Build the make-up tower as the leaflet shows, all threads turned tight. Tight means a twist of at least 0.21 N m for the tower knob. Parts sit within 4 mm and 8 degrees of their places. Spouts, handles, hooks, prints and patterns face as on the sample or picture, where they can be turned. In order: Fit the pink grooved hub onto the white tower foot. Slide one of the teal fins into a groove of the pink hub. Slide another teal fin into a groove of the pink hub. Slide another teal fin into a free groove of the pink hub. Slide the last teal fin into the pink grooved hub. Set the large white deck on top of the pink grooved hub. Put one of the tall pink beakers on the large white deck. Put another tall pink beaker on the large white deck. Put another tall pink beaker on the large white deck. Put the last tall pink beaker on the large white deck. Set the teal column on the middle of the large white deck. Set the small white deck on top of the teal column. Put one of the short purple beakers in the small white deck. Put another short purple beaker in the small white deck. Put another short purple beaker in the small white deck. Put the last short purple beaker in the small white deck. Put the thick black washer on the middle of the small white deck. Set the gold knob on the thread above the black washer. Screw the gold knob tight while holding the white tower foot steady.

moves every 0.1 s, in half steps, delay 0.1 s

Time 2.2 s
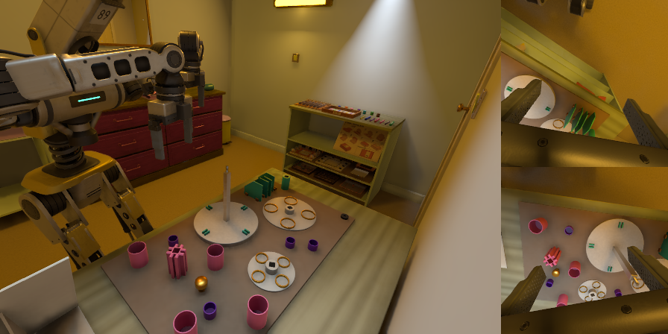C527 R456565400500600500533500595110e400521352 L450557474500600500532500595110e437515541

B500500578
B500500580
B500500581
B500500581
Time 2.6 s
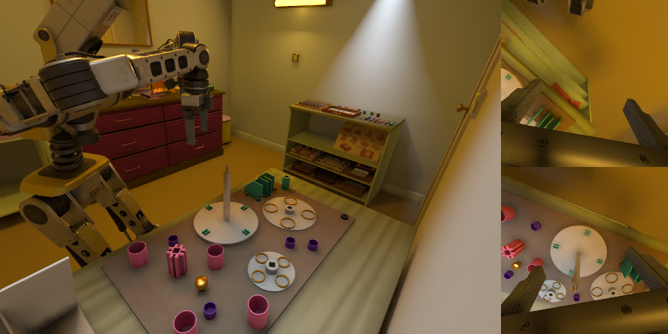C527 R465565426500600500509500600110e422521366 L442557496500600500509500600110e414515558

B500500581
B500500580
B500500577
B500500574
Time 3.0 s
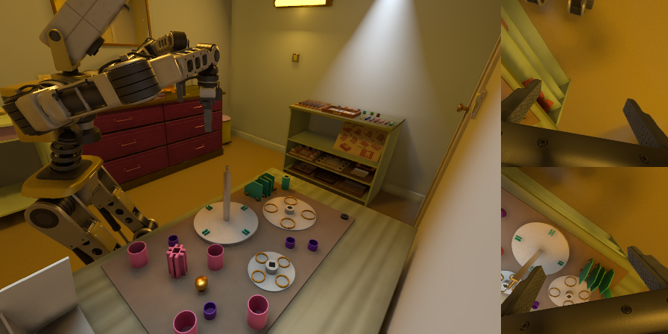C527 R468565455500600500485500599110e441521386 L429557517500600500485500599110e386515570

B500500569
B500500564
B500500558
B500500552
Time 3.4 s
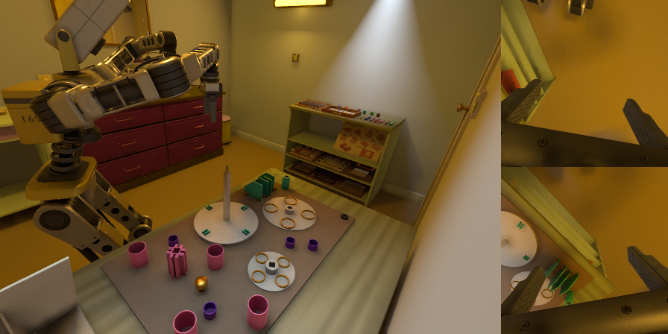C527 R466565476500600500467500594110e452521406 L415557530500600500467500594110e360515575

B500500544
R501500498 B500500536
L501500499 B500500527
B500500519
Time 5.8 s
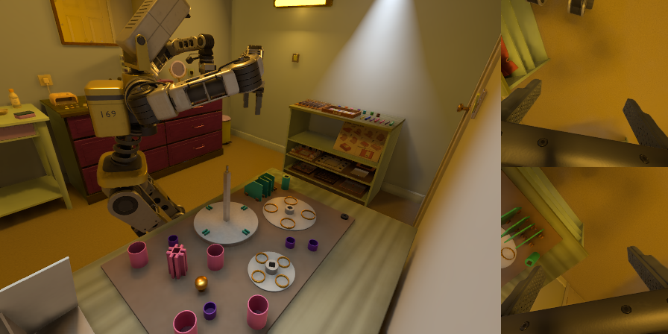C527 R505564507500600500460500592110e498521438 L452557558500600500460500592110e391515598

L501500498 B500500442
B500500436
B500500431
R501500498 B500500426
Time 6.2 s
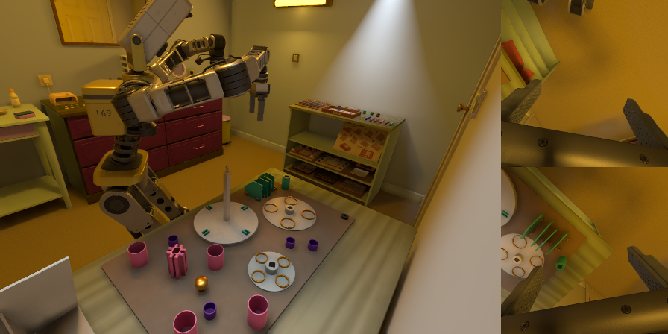C527 R509564489500600500475500597110e490521420 L464557547500600500475500597110e413515597

B500500423
B500500420
B500500418
B500500418
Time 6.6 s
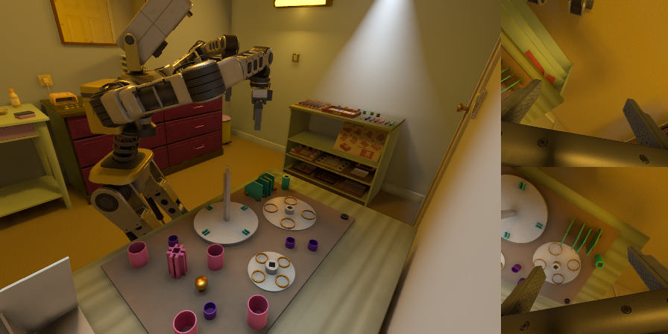C527 R509564458500600500501500600110e475521399 L480557526500600500501500600110e440515589

L500500498 B500500418
B500500419
L500500500 B500500421
B500500425
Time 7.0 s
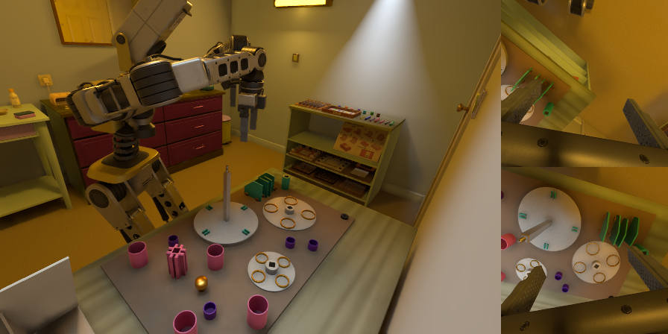C527 R501564430500600500526500597110e453521382 L490557503500600500526500597110e467514574

B500500429
B500500433
B500500438
B500500445
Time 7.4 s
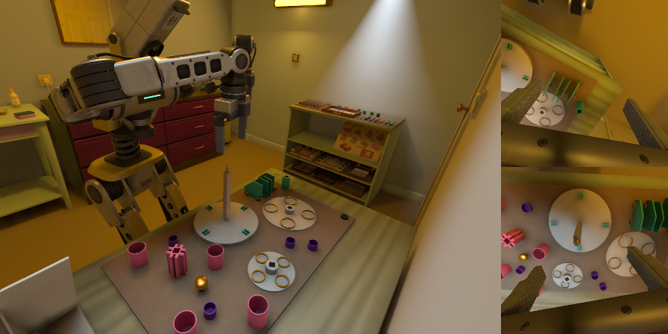C527 R489564408500600500546500589110e432521371 L494557482500600500546500589110e487515555

B500500452
R500500502 L500500502 B500500459
B500500467
B500500476
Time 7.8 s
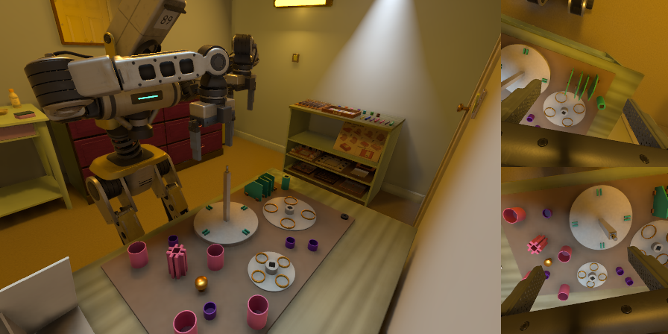C527 R479564396500600500558500582110e415521366 L494557468500600500558500582110e498515540

R501500502 L501500502 B500500485
B500500493
R503500501
hold
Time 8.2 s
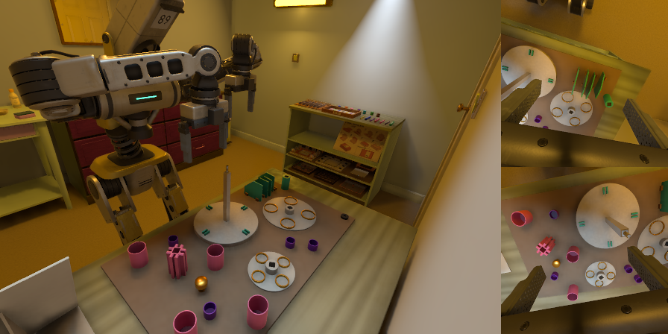C527 R476564393500600500561500579110e410521365 L494557464500600500561500579110e501515535

R500500500
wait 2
E499500
E487501
E463504
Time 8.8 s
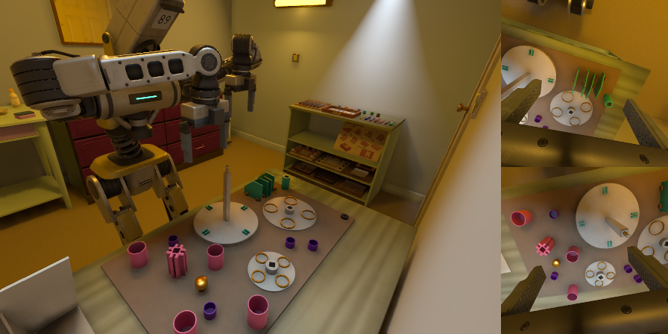C527 R476564393500600500561500579110e410521366 L494557464500600500561500580110e501515535

E441506
E436507
E452505
hold
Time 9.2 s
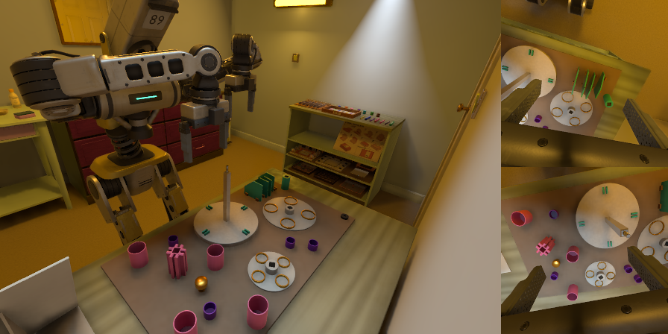C527 R476564393500600500561500579110e410521366 L494557464500600500561500580110e501515535

hold
hold
hold
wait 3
R501500502502500499500
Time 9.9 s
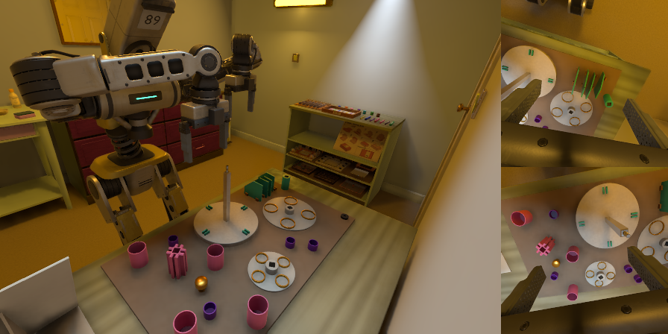C527 R476564393500600500561500579110e410521365 L494557464500600500561500580110e501515535

R503502508506500498500
R504502515509498495500
R506502524515498493500e494502495
R508500534521498491500e490500493
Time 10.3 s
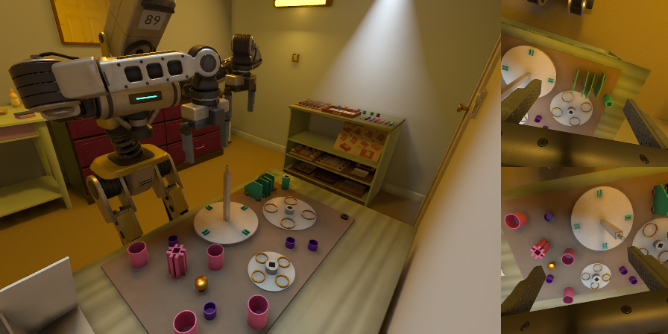C527 R477565395502600505560494580110e410522365 L494557464500600500561500580110e501515535

R510496543527498489500e488504491
R511492550533498484500e485510487
R513486556539498482500e483512485
R514476560544500481500e483512485
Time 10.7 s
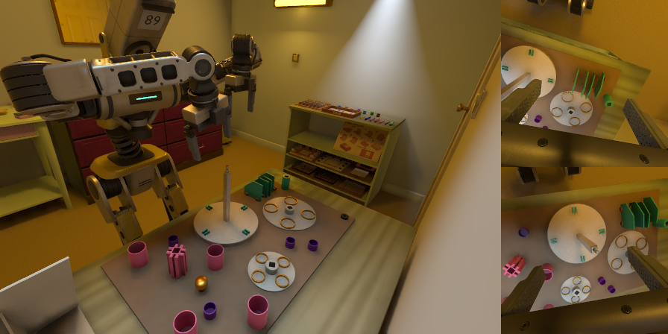C527 R479564405512596527558471577110e407523363 L494557464500600500561500580110e501515535

R514466565548504481500e477512483
R516452563553506480500e477514483
R518440559556510477500e474516482
R517428552559514478500e470518480
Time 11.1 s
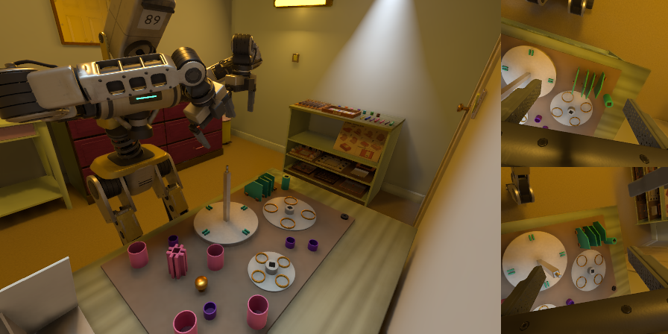C527 R482555419526577559553438558110e403526360 L494557464500600500561500579110e501515535

R517414542563518480500e467518480
R520404525565524480500e465518481
R522400506567528482500e463522481
R523398485566534484500e464522482
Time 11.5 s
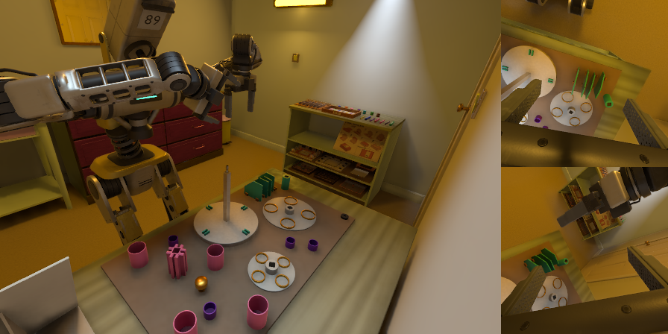C527 R486536426547537580546412514110e396529356 L494557464500600500561500580110e501515535

R523400465567538489500e462522484
R523408442567542492500e461522485
R522420420566546497500e459522486
R519440400564550504500e455520487
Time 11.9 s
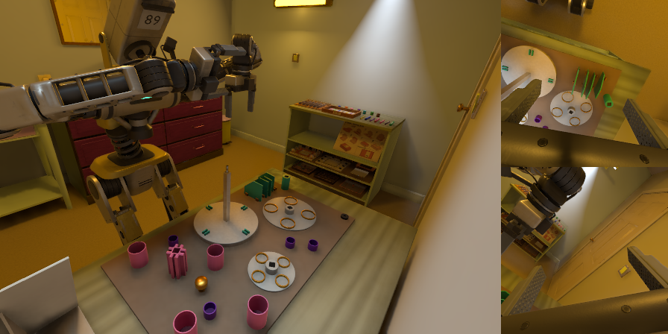C527 R491515417571494570535417457110e388533352 L494557464500600500561500579110e501515535

R513460386560552509500
R507482378558554513500e458518492
R499506374556554520500e460520493
R490532376554552527500e458518495
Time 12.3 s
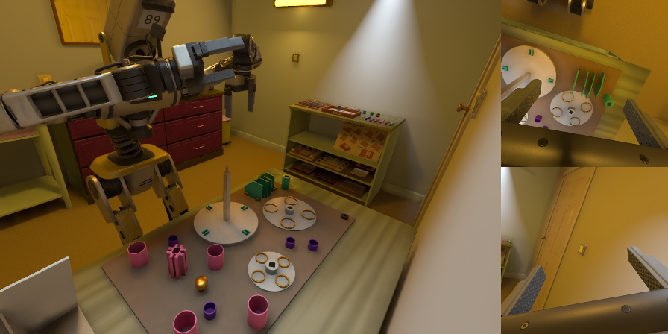C527 R493508392593478530515448416110e378537350 L494557464500600500561500579110e501515535

R481552383550550532500e459514496
R469568395545546536500e464510500
R458582409541542539500e459510499
R449592423537540542500e463506501
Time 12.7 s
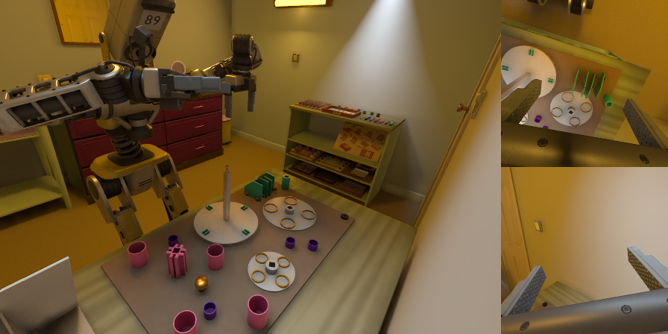C527 R488521368599499490490482402110e369540349 L494557464500600500561500580110e501515535

R440596442534534544500e470504503
R434596460531530547500e471508502
R426590473527524548500e472504504
R423586486524520544500e470506503
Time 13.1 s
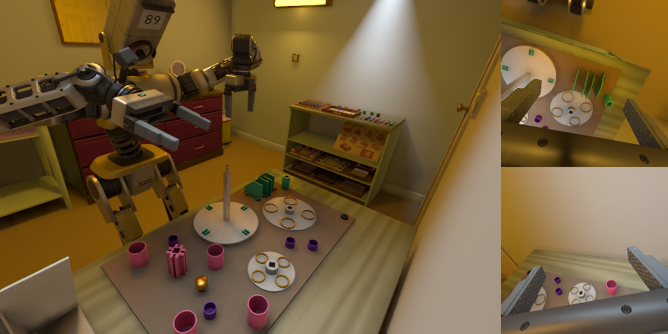C527 R474541356588536470468499405110e362542349 L494557464500600500561500580110e501515535

R425578495522516541500e475508504
R427568501519512541500
R431556505516510538500
R437546510513508533500
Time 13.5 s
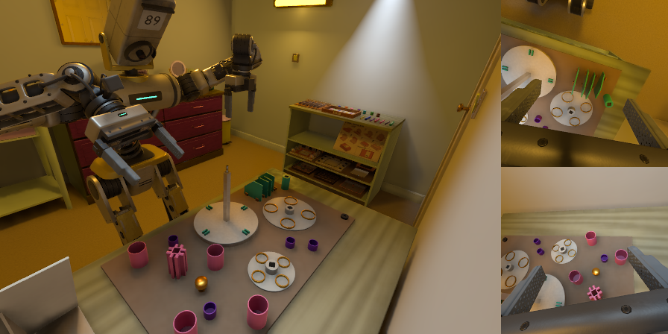C527 R458557355569565469458502409110e355543350 L494557464500600500561500580110e501515535

R445538510511506527500
R456528509509504521500
R465520507506502518500
R476514506504500512500
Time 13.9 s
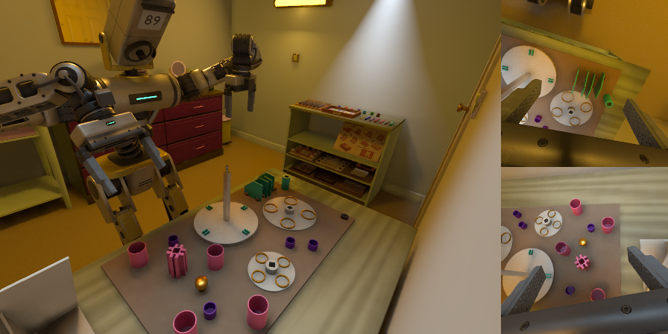C527 R447565357554579472454501411110e352543351 L494557464500600500561500580110e501515535

R490506503502500506500
R496502501
R500500500
hold
hold
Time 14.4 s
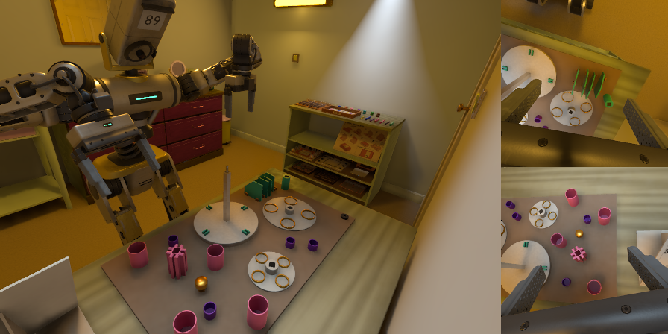C527 R444566358551582473454500411110e351543351 L494557464500600500561500580110e501515535

hold
L500500500500502500500
L502502499500506500500
L503502498499512498500
L505504496496518498500
L505506496496522498500
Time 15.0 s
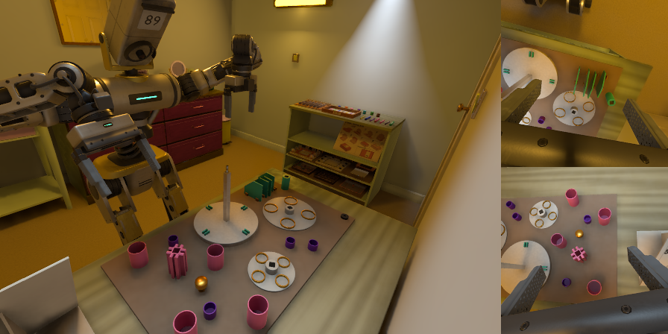C527 R445566358551582473454500411110e351543351 L494557464500600499566500575110e501515535

L506506495496528498500
L507506492495534496500
L507508492495538494500
L510510493495542494500
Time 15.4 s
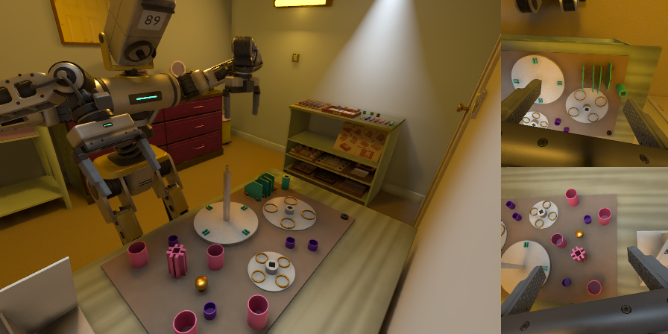C527 R445566358551582473454500411110e351543351 L496558463502600495581501559110e502517536

L511510491495548494500
L513510490494552492500
L513510490494556489500
L513510490496558488500
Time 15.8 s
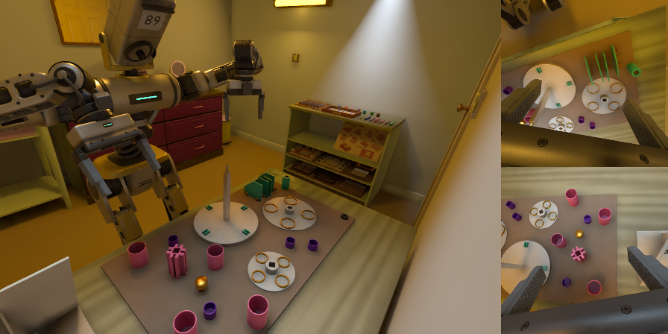C527 R445566358551582473454500411110e351543351 L498560461505599491595498530110e503520536

L515510491495560486500e506524505
Re504506499 L515510491495562484500e508530507
L515510491497564482500
L517508489498566481500
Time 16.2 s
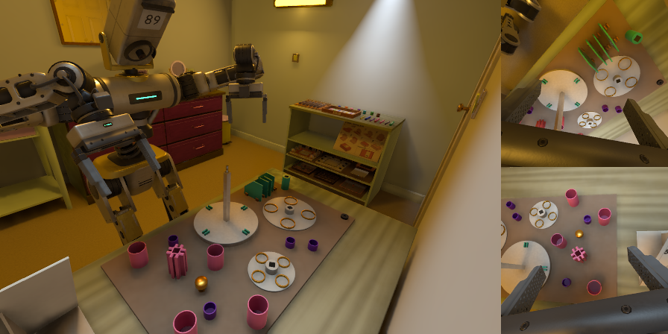C527 R445566358551582473454500411110e351543351 L501563459510598483597487480110e504525537

L518508491499568478500
L518508494497568477500e501528512
L518506494499568476500
L520506493502566473500
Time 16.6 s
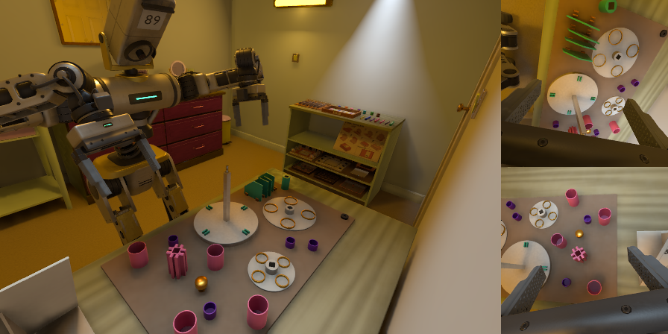C527 R444566358551582473454500411110e351544351 L505565457515596475572472436110e505530539

L520506493504564472500e500518510
L519506495504564472500e500526510
L519504498505562471500e499522511
L519502498507558470500e499520511
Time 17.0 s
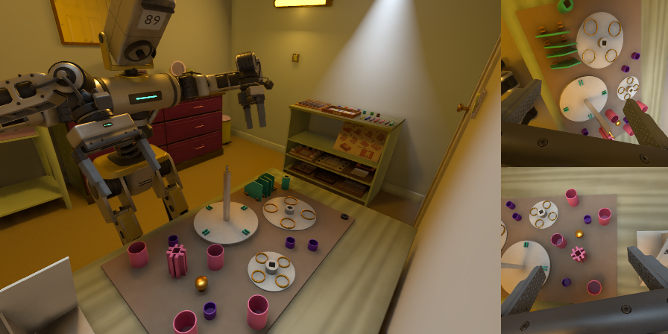C527 R445566358551582473454500411110e351544351 L510566456521593469527464411110e505535541

L518502497507556470500e497516510
L519502498507554470500e496516511
L520500500510550470500e497514512
L516502501511546471500e497512510
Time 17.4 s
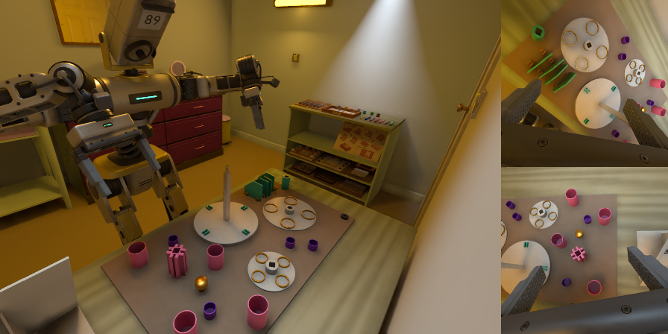C527 R445566358551582473454500411110e351543351 L514566455528589463480468407110e504539544

L514500499509542473500e497514510
L514500502508540474500e495514509
L514500502509536475500
L512498503509530478500
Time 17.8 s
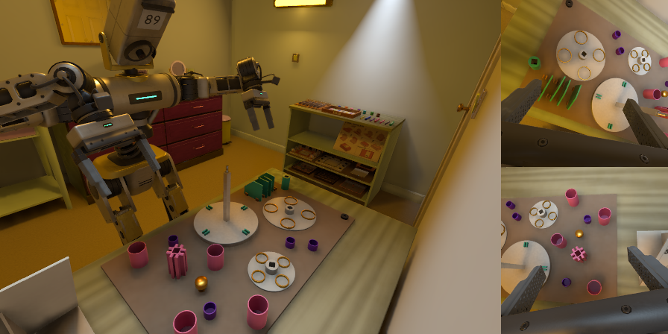C527 R444566358551582473454500411110e351543351 L517566456534585460447482417110e503541546

L511498501508526481500
L508500501508522484500
L507500502507518487500e500508503
L506500501505514491500
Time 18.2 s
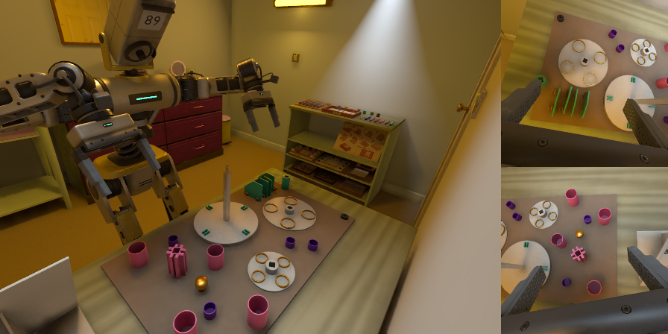C527 R445566358551582473454500411110e351544351 L519566456537583458431495428110e503542547

L504500502502510493500
L503500500502504496500
L500500500
L499500498500500500500
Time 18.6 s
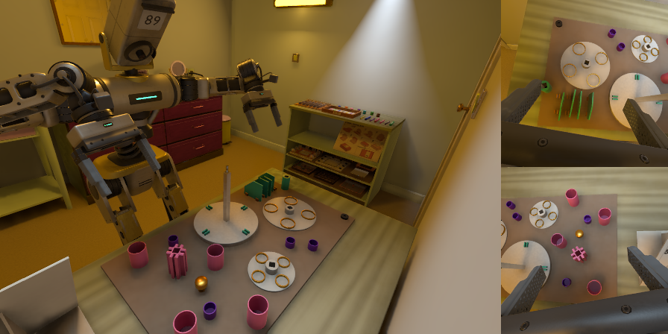C527 R445566358551582473454500411110e351544351 L520566456539582458426500432110e502543548

L500500500
hold
R501502502
R508514501499506498500
R516528501498512494500
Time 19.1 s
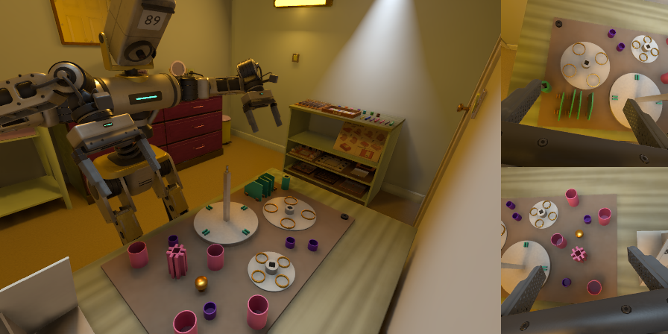C527 R445566358551582473454500411110e351544351 L520566456539582458426500432110e502543548

R528546501495518491500
R536562500494522489500
R542574503491526489500
R545584503490530487500
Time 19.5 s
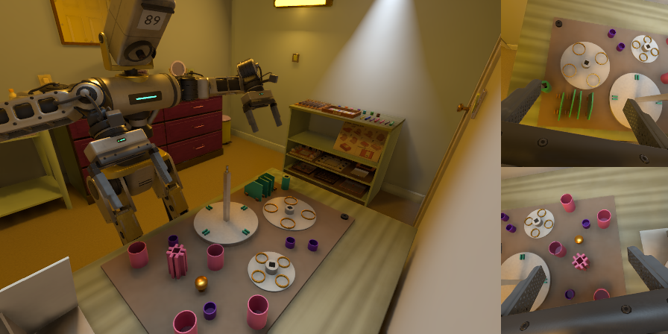C527 R450576358552578465443500418110e357547350 L520566456539582458426500432110e502543548

R544590501487530487500
R538592501489528489460
R527584502491520492460
R516570501494514495465
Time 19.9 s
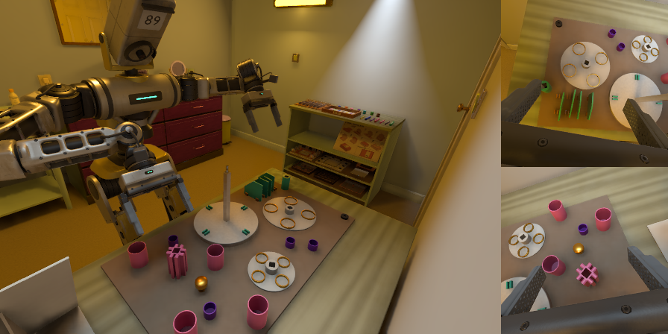C527 R459595359548570448427500432101e371558350 L520566456539582458426500432110e502543548

R507550500496508495500
R504534499
hold
R500504500
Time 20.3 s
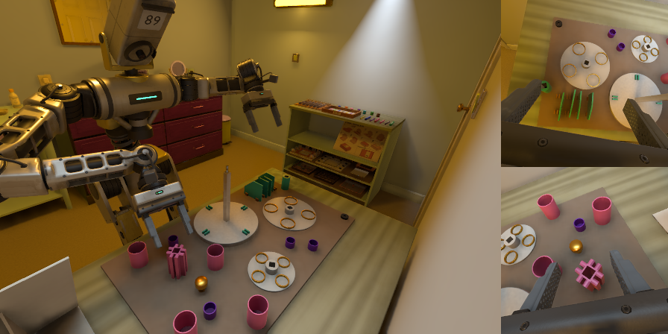C527 R462607359547567442422500437066e375565352 L520566456539582458426500432110e502543548

hold
hold
R499514498
R499528498
R500542500
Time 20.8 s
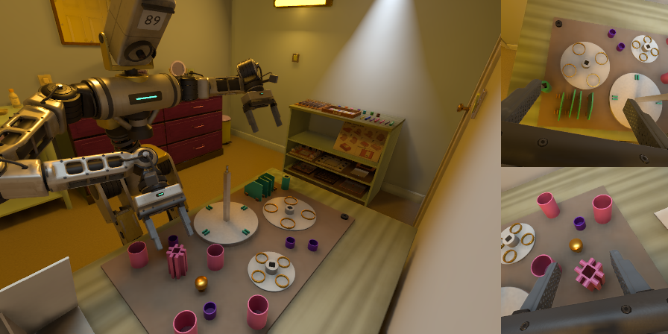C527 R462608359547567442422500437066e375566352 L520566456539582458426500432110e502543548

R500546500
R500538500
R500524500
R500514500
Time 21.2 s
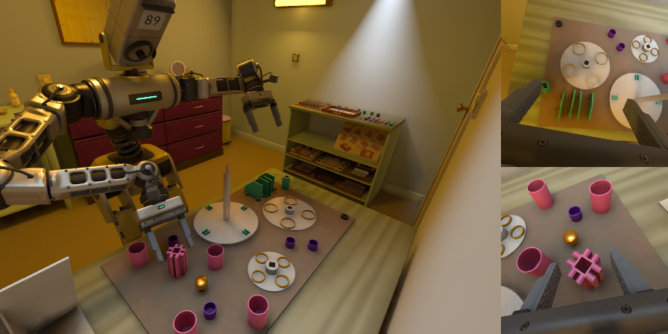C527 R462617359547567442422500437066e375569353 L520566456539582458426500432110e502543548

hold
hold
R500498500500500500472
hold
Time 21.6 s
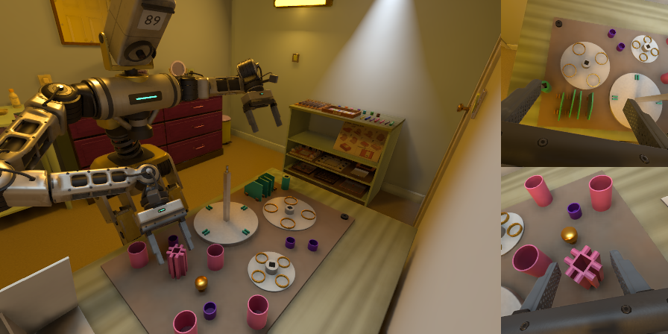C527 R462619359547567442422500437066e375570353 L520566456539582458426500432110e502543548

hold
R500500500
hold
hold
R501484502
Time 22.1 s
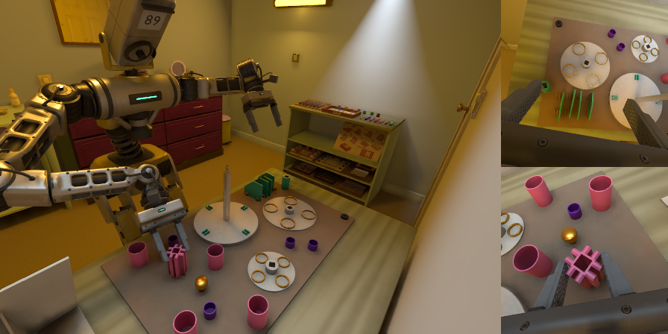C527 R462619358547567442422500437044e375570353 L520566456539582458426500432110e502543548

R501466502500498500500e502478493
R504444505500496500500
R508428514500492500500
R515416526500486500500
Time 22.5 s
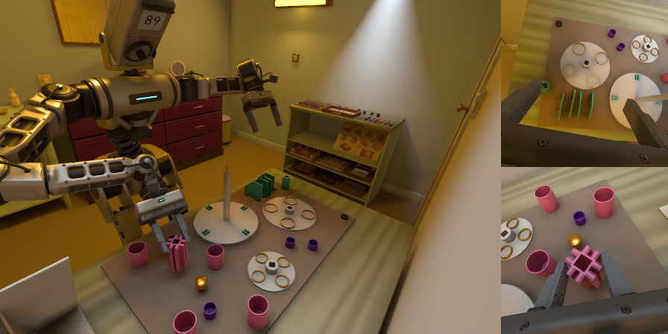C527 R462610360548567444424501435044e375566352 L520566456539582458426500432110e502543548

R521410537500478500500
R529412548500472500500
R534416557500468500500
R538422566500464500500
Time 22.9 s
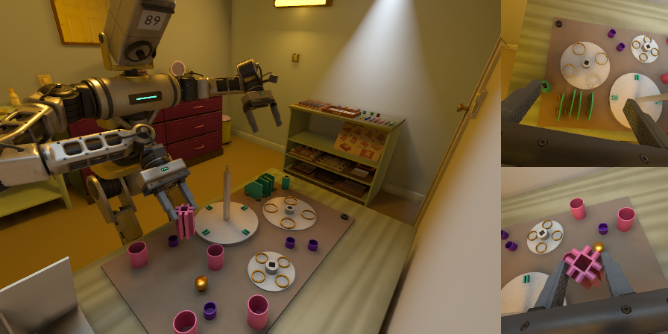C527 R467593367556567451434501425044e378559351 L520566456539582458426500432110e502543548

R539426571500462500500
R541430572500462500500
R541430572500462500500
R541428572500460500500
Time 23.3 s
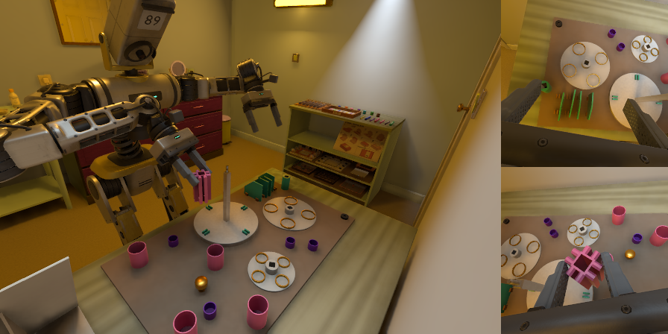C527 R476575384568567471460500408044e386552351 L520566456539582458426500432110e502543548

R539430574500460500500
R538436572502462499500
R537446570500462497500
R532472561499466498500
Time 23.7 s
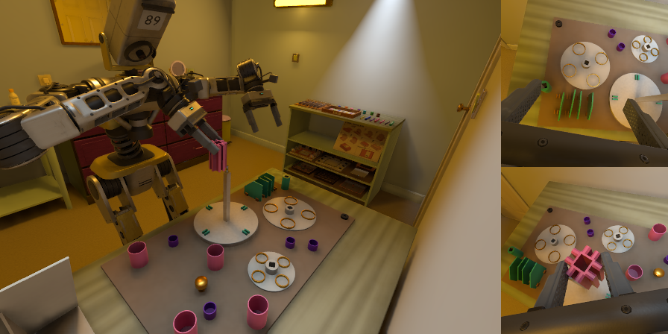C527 R484561400573567492489500401044e395544353 L520566456539582458426500432110e502543548

R524500547500472500500
R514520527502484499500
R506524511502494499500
R500514503500498500500
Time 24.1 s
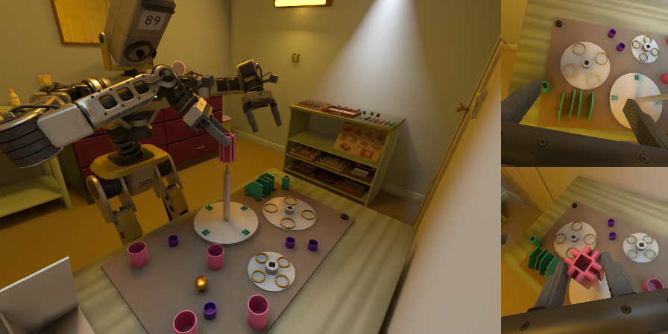C527 R489561408574567505506500400044e401544356 L520566456539582458426500432110e502543548

hold
hold
hold
R502516499
R502530499
